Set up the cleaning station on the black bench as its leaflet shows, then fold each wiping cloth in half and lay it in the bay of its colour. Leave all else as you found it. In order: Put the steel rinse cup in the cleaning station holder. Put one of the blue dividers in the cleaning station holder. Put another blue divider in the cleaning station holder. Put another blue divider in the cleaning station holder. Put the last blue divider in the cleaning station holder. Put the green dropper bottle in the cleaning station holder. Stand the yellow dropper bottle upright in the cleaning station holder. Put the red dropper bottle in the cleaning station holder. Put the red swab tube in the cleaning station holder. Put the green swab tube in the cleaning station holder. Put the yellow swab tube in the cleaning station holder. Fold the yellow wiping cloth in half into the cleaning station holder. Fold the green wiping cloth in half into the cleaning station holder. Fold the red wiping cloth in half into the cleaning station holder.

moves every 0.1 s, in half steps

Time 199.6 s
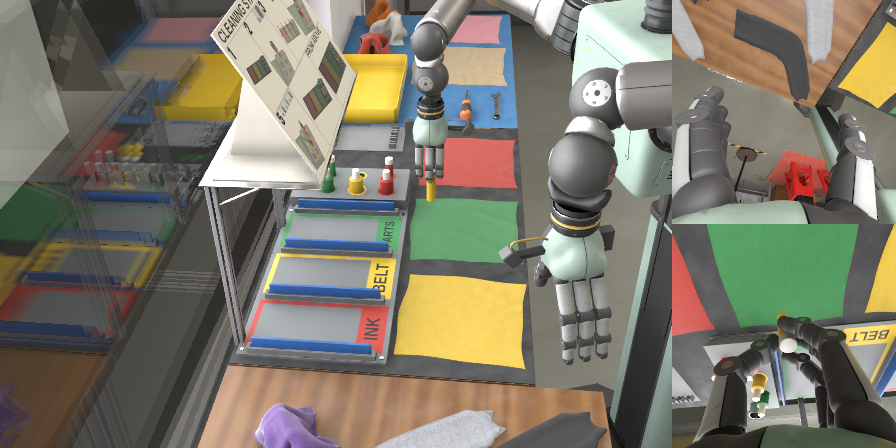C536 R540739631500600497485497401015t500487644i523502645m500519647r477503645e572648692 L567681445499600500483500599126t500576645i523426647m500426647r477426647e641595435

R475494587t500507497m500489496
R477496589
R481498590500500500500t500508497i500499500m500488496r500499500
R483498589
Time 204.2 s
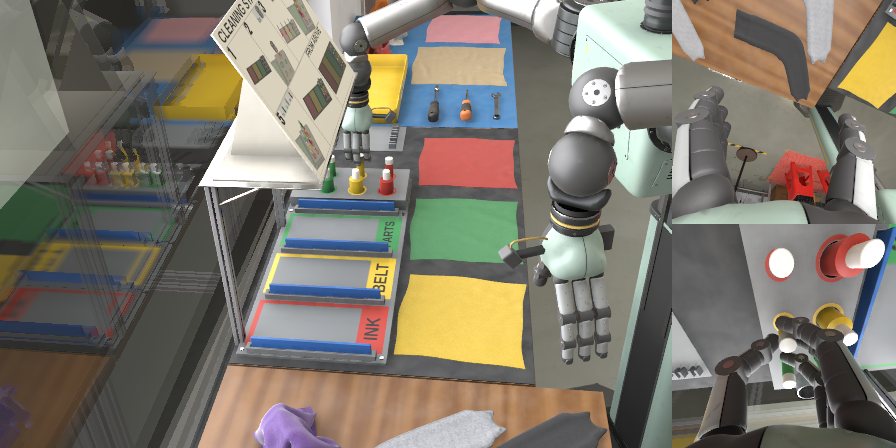C536 R500754674500600496485496401014t500487645i523500645m500519647r477501644e567652689 L566681445499600500483500599126t500576645i523426647m500426647r477426647e641596435

R502508501
R502508501
R502508499
hold
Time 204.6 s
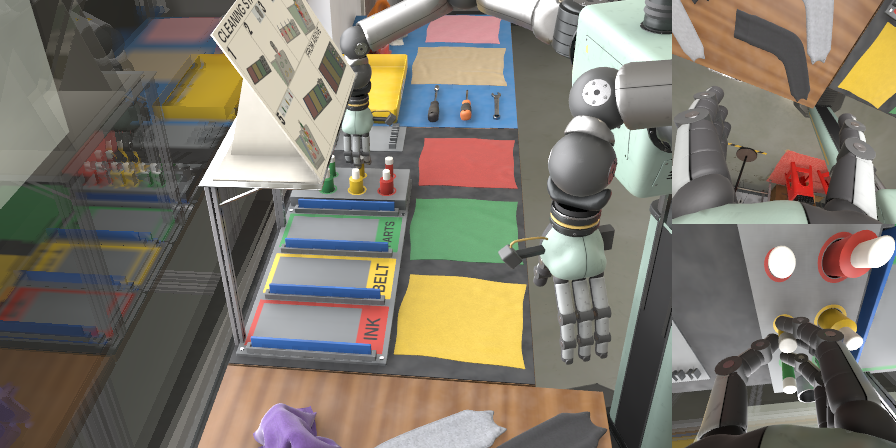C536 R500755674499600496485496401014t500487645i523500645m500519647r477501644e566653689 L567681445499600500483500599126t500576645i523426647m500426647r477426647e641596435

R502498499
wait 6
Rt500504499m500494498
Rt500499500m500500501
Ri500501500m500501500r500501500
Rt500499500
Rt500499500i500502500m500500499r500502500
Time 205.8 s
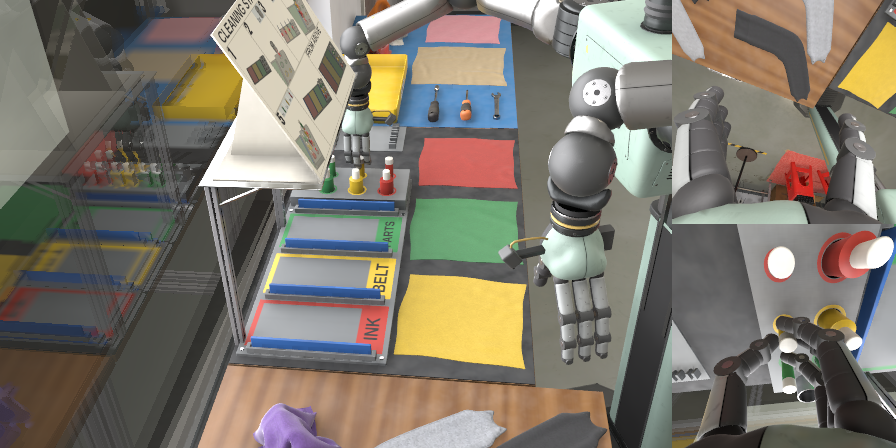C536 R500755674500600496485496401018t500485645i523501645m500521647r477501644e566653689 L566681445499600500483500599126t500576645i523426647m500426647r477426647e641596435

Rt500498499i500503500m500501499r500503500
Rt500494500i500507501m500505500r500507501
Rt500491500i500515501m500508500r500515502
Rt500490500i500518501m500509500r500518502
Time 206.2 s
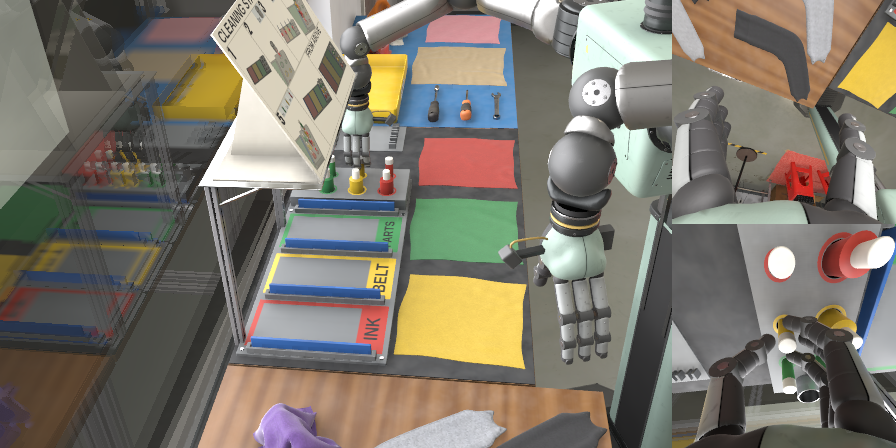C536 R500755674500600496485496401030t500479645i523511645m500526647r477512645e566653689 L566681445499600500483500599126t500576645i523426647m500426647r477426647e641596435

Rt500491500i500517501m500508500r500517502
Rt500495500i500512501m500504500
Rt500497500m500501500
Rm500499499
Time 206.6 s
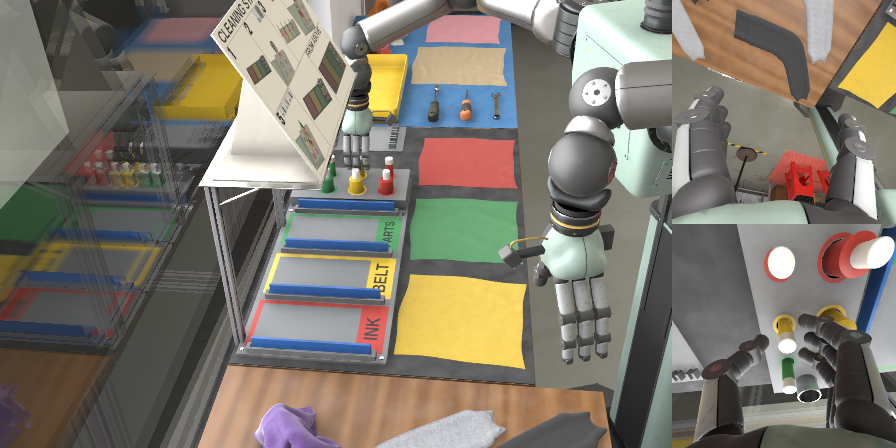C536 R500755674500600496485496401040t500472645i523526646m500531647r477525647e566653689 L566681445499600500483500599126t500576645i523426647m500426647r477426647e641596435

Rm500498500
Rm500497500r500501500
Rm500497500
R502496501m500497500
Rm500497500
R502496499
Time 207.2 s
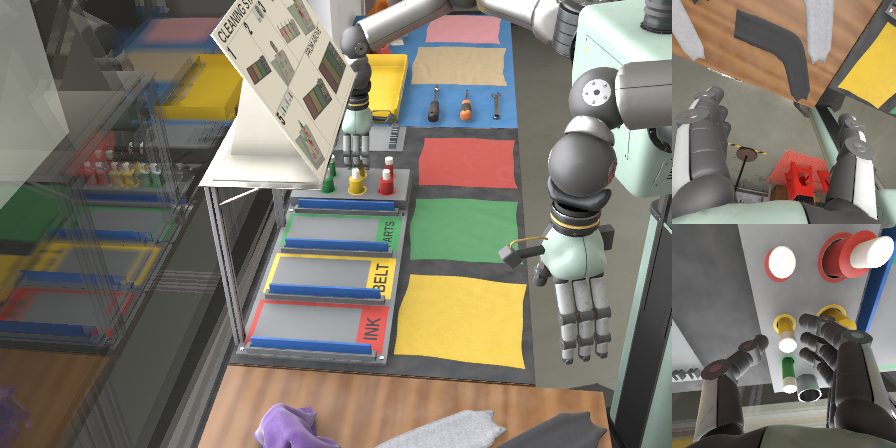C536 R500755674500600496485496401037t500472645i523526646m500527647r477526647e566653689 L566681445499600500483500599126t500576645i523426647m500426647r477426647e641596435

R502494499m500499500
R502484501
R502470501
R504458501
